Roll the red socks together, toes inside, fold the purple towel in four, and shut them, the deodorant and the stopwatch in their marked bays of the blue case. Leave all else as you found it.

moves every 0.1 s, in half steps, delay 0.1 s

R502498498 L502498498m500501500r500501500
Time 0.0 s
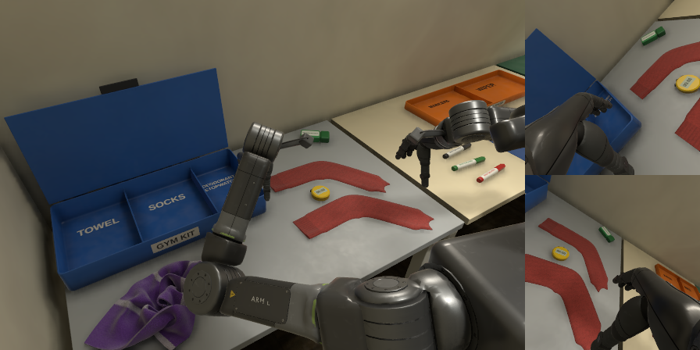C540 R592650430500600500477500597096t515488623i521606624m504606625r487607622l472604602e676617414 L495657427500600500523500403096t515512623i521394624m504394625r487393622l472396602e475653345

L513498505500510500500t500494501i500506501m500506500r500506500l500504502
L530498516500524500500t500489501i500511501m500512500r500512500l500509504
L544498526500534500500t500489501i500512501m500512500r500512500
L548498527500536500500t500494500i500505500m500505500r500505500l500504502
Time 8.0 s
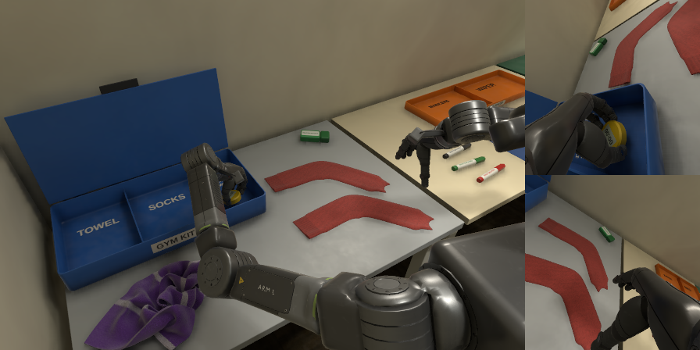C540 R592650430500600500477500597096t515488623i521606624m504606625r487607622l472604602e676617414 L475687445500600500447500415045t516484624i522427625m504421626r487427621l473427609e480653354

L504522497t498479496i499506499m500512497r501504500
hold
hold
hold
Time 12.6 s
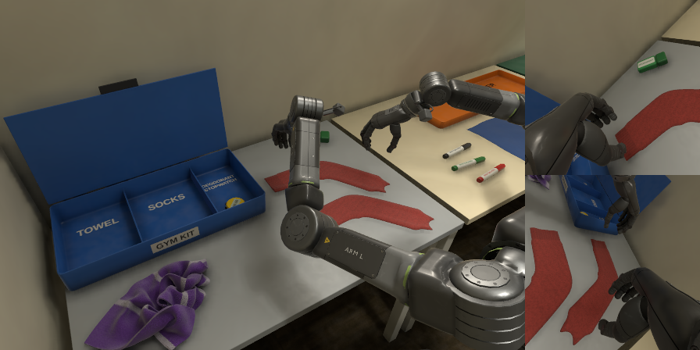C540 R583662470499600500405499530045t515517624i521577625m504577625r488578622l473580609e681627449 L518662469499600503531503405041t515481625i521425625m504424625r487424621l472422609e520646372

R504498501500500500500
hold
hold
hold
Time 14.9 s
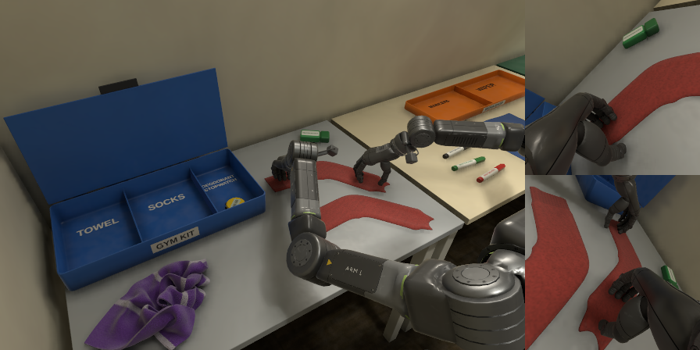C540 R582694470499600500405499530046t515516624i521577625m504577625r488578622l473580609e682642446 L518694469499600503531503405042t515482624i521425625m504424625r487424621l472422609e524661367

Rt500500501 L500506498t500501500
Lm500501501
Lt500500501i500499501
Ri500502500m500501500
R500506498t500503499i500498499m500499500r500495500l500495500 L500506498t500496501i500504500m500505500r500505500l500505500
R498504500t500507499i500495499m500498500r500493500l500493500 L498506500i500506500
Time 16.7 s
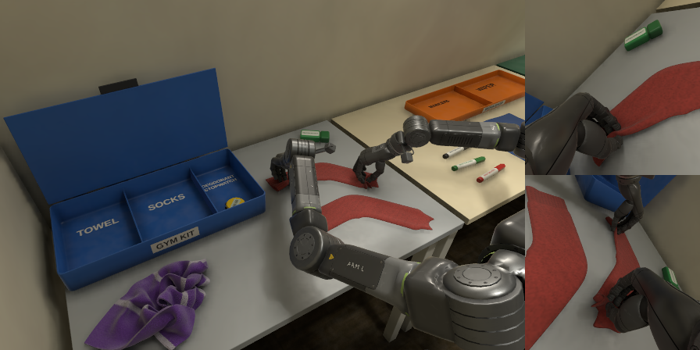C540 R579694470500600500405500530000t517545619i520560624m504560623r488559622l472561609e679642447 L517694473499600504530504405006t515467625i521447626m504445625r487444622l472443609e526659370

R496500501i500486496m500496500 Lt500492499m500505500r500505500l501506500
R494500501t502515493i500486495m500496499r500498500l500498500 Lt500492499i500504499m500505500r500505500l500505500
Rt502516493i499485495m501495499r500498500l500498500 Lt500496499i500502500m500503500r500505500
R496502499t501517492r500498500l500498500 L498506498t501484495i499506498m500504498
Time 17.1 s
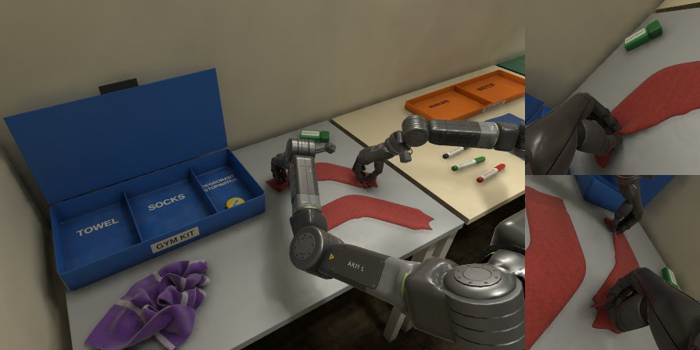C540 R579694471500600500405500530000t517545620i521559625m504558623r488557622l472559609e678642447 L517694473499600504530504405001t515466626i521450625m504450626r487450622l472450610e526659370

R496502499i499484494r500498500l500498500 Lt503472489i498513494m501507496
Rt502518492m500495499r500498500l500498500 Lt504464483i498517492m501509495
R498484502m500495498 L500486500
R499452504t502519491i499483494r500498500 L499454504
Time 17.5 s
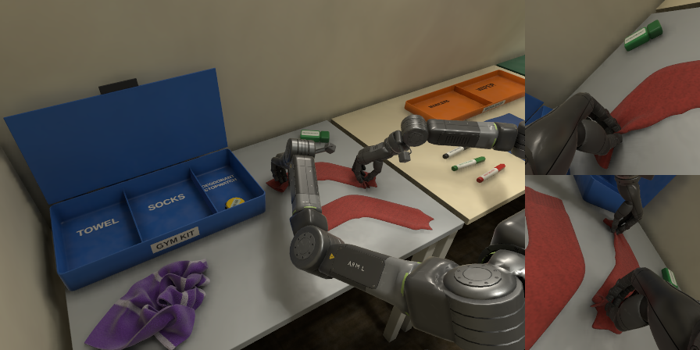C540 R578694471500600500405500530000t517545620i521559625m505557624r488555622l472557609e677642447 L517694473499600504530504405000t515464625i520450625m504451625r487453622l472451610e526659370

R499440506m500495498l501499500 L499440506
R502460502t501519491i498482493l500498500 L502458502502500502500t504466484
R502488498i498482493m500494498r500499500
Rt502520490r500499500 L500498498
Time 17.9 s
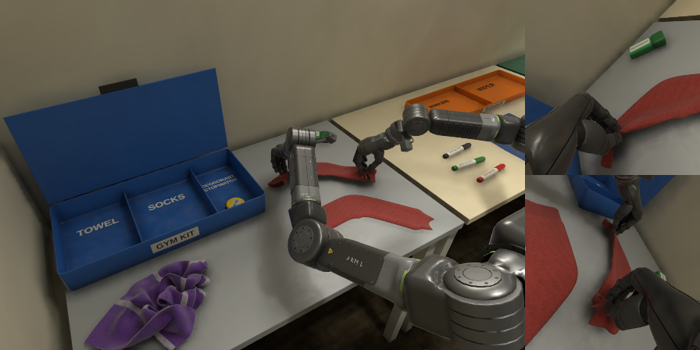C540 R578686472500600500405500530000t517545621i522558626m504556624r488553622l472555609e677639448 L517686474499600504530504405000t515463625i520449626m504451625r487453622l472451609e525655372

Rt502521490i498481493r500498500l500499500
Rm500494497
Ri497481492l501499500
Rt502521489i498480492m500493497r500499500l501499500
Rl500499500
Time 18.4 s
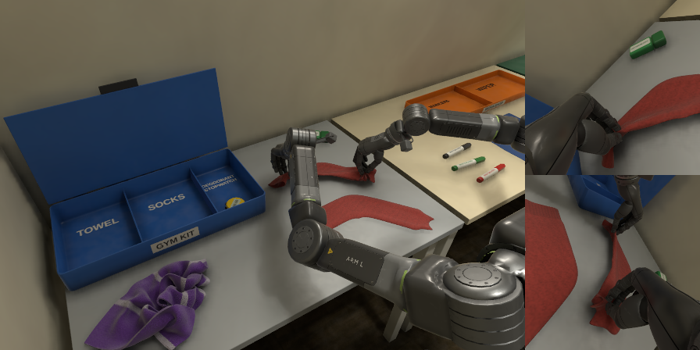C540 R578686472500600500405500530000t515546621i520559626m504555624r488551622l472553609e677639448 L517686474499600504530504405000t515463625i520449626m504451625r487453622l472451609e525655372

R500498498
Rt504522489l500499500
Ri501479491
Rm501493497
Rr500499500
Rt503521489i492485494l500499500
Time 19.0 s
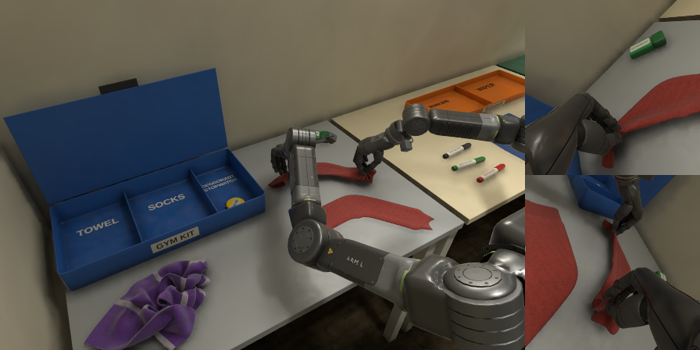C540 R578686472500600500405500530000t515547621i528553625m504555625r488550622l473552609e677639448 L517686474499600504530504405000t515463625i520449626m504451625r487453622l472451609e525655372

Ri492489495
Rt503510495i496493497m501493497
Rt504509495i498492496r500499500
hold
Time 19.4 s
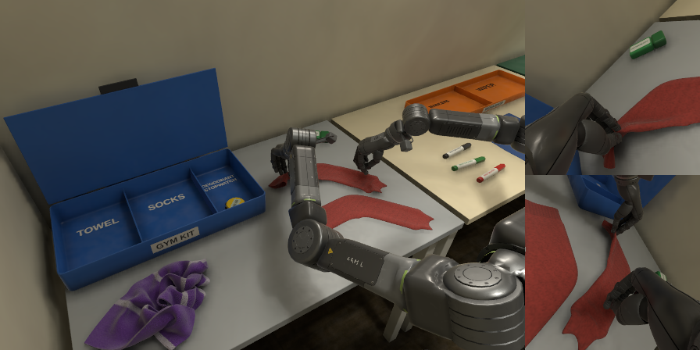C540 R578686472500600500405500530000t514558616i521546622m504553624r488550622l472551609e677639448 L517686474499600504530504405000t515463625i520449626m504451625r487453622l472451610e525655372

hold
Rr500502500l500502500
R501490496 L502490498
R501462494 L501462494
R500430490t503501500i500496497m500496498e499466506 L500430490
R502414489t501493504i500501499m500498499e500456508 L500414488
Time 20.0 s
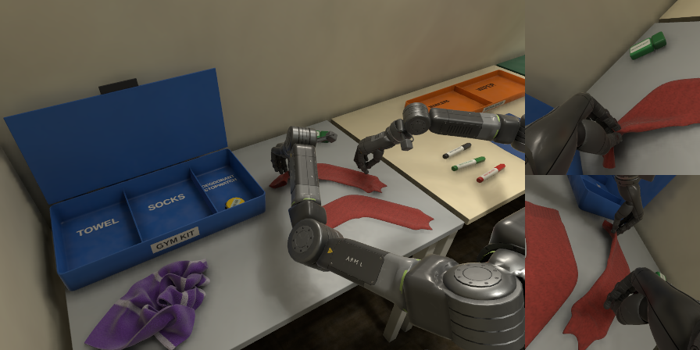C540 R578684472500600500405500530000t514558616i521546622m504554624r488551622l472553609e677638448 L517684474499600504530504405000t515463625i520449626m504451625r487453622l472451609e525655372

R502414487t500485507i501505502m500500501 L502414487e485458509
R502416489t499484507i501506503m501501501 L502416487
R505422487500498500500t499484506 L507422484500498500500
R527452482500496500500t499485505i502504502m501500500 L527452474500494500500
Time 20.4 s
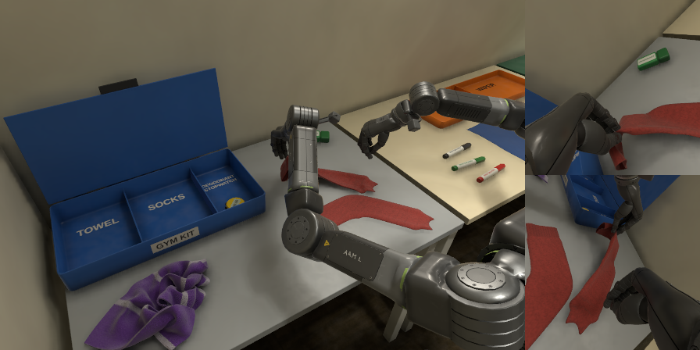C540 R578666470500600500405500530000t514557618i522548623m503554625r488551622l472553609e678629449 L517666472499600504530505405000t515463625i520449626m504451625r487453622l472451609e522647373

R549480482500494500500t498485505 L550480465500492500500
R562496482500494500500t497486505i502504503 L563496459498490500500
R563496479500494500500t497486504i502505503 L565496458498490498500
R563496477500494500500m500501500 L563496459500488498500
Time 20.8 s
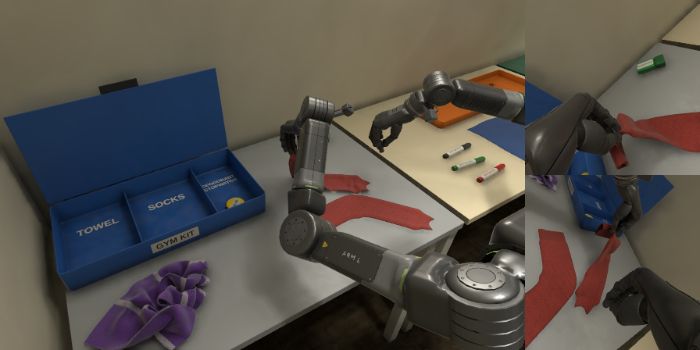C540 R586660467500600500404500527000t514555618i523548624m504553625r488551622l472553609e685627449 L525660465498600504535505407000t515463625i520449626m504451625r487453622l472451609e521648371

R556500474500494498500t496487504 L557502458500490500500
R535518462t496487504i502505502 L537518452
R512536451 L516536446
R501546443498498500500t495487504i503506502 L501546443
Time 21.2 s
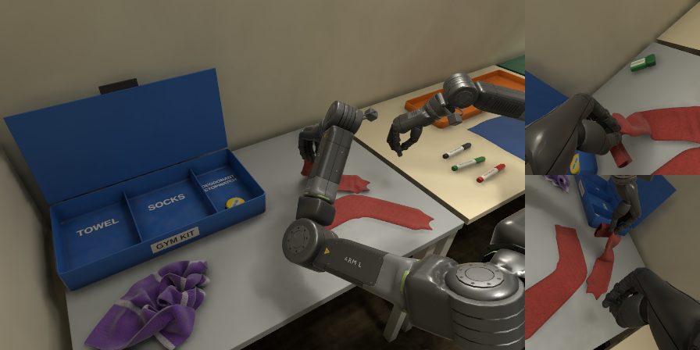C540 R597661461500600501403500523000t514554617i524548624m504552624r488551622l472553609e696628446 L536661457498600504541505409000t515463625i520449626m504451625r487453622l472451609e522654369

R501544443t495487504 L499546443
R503544442500500500500e509514494 L501544443e480532449
R503546442t494482504m500500501 L505544442
R502552438t495486503m500499501 L504552438
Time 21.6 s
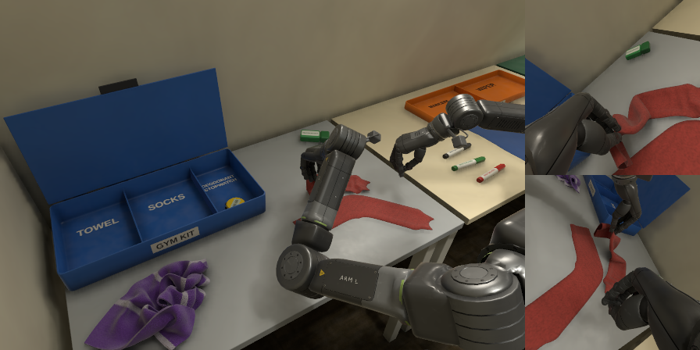C540 R598671450500600500403500523000t514549618i526553626m504552624r488551622l472553609e699632444 L537671445498600504541504409000t515463625i520449626m504451625r487453622l472451609e518662359

R503558434t499492502i499500500 L503558434
R502560430t501496502i498499500 L502562430
R503558434t502498502 L503558434
R502554451t502500501i498498499 L503554453
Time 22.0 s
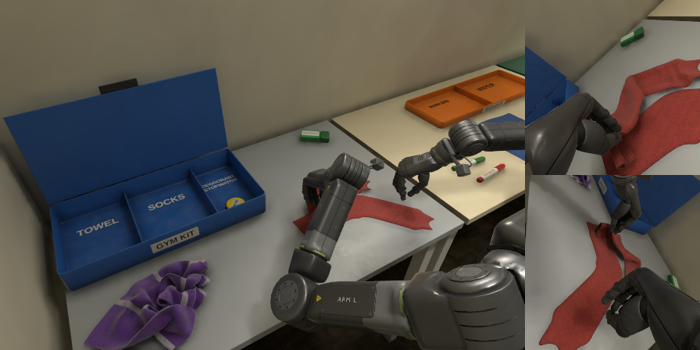C540 R598683437500600500403500523003t510534622i526553626m504551625r488551622l472553609e700638443 L538683432498600504541504409000t515463625i520449626m504451625r487453622l472451609e515670345

R502546471t502499501i499506500m500509500r500507500l499509500 L502544471t504467485i499518492m501508496
R504532489t502494501i499511500m500514501r500512500l500516500 L503526485t503478491i500509496m500500498r500494501l499495500
R505516497t502488501i499518501m500518501r500517500 L502508491t501499498i501493499m500489500r499485501l499485501
R508506498t502485500i499518500m500517500r500516500l501513500 L503500493t500512500i500484500m500486500r500479500l500479500
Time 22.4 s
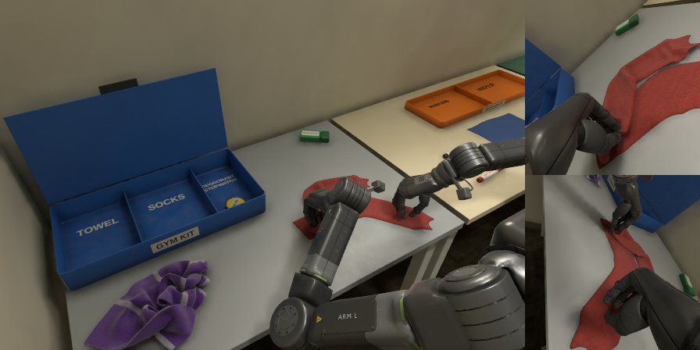C540 R599692430500600500403500523011t512532623i524557626m504559625r488557622l472561610e699644442 L538692425498600504541504409000t515463625i521449626m504450625r487452622l472450609e515674336

R507500496t501483500i499517499m500517499r500517500l500516500 L502498491t500515500i499484500m501487500r500483500
R505498497t501487500i499514499m500514499r500512500l501513500 L504498491i500487500m500488501r501492499
R505498497m500508500r500511500l501508499 L503498493t500505500i500495500m500493501r501497499l501497499
R505498497i499504499l500505499 L503498493t500501500
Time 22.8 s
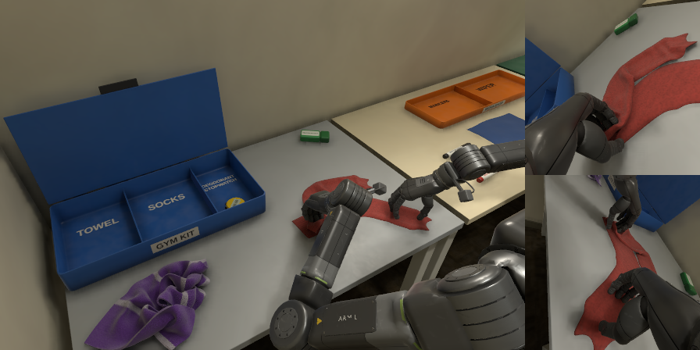C540 R600693430500600500403500523052t514513624i522579626m504580625r488578622l472581610e701644441 L539692424498600504541504409027t515475624i521432625m504434625r487431622l472430610e515674335

R505498497i499501500 L503490493t500501500i500499500m500498500r500498500l501498500
R505498497 L503466493t500504500i500495500m500495500r500495500l500494500
R508498498 L503440495
R508498498 L502426498
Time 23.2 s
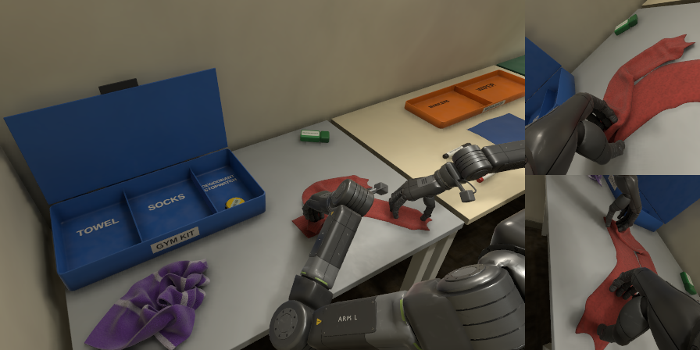C540 R601693429500600500403500523058t515510624i521583625m504583625r487584622l472585609e702644441 L539690423498600504541504409033t515477624i521429625m504429625r488429621l473427609e514674335

R506498499 L502424498e489468535
R505498497 L502424498t500501500r500499500e487466537
R505494497 L501432496
R504478497 L501458496
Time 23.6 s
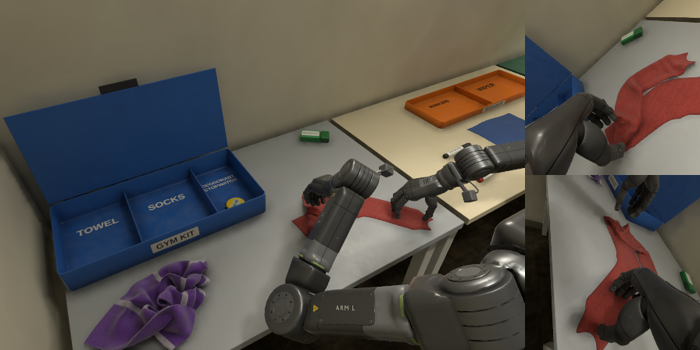C540 R602693429500600500403500523059t515510624i521583626m504583625r487584622l472586609e703644440 L539675423498600504541504409039t515480624i521426625m504426626r488425621l472423609e512668342

R500462500500506500500e497478507
R495460507500518500500
R490468512500526500500
R492482510500520500500
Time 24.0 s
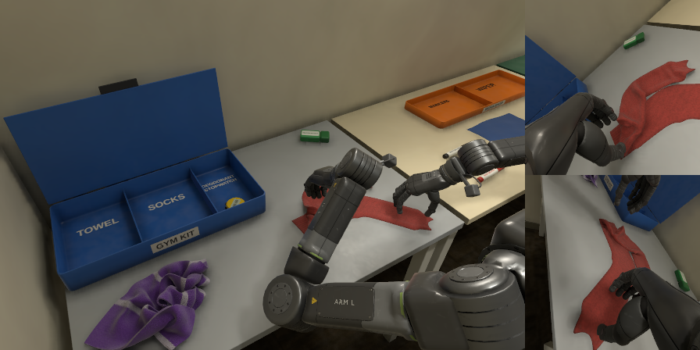C540 R602688430500600500404500528058t515510624i521583626m504583625r487584622l472586609e703641441 L539670422498600504541504409040t515481624i521426625m504426626r488425621l472423609e512665344

L500498500
hold
hold
R496496503500498500500t500502500l500499500 L496496493
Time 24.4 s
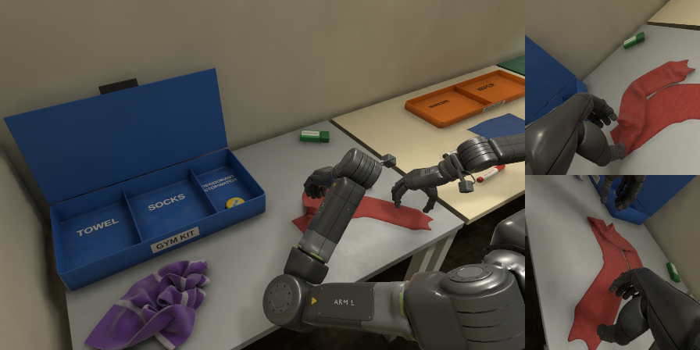C540 R601686431500600500407500536058t515510624i521583626m504583625r487584622l472586609e701641442 L539670422498600504541504409040t515481624i521426626m504426626r488425621l472423609e512665344

R474488524500484500500t500503500r500496500l500496500 L467486470500496500500t500506500i500494500m500494500r500494500l500495500
R449478549500472500500t501509500i500496500m500498500 L438474443500494498500
R435472562500464500500t500502500i500498500r500498500 L418466427498492498500l500495500
R431472563500462500500t500504500i500498500r500499500 L415466423498492498500
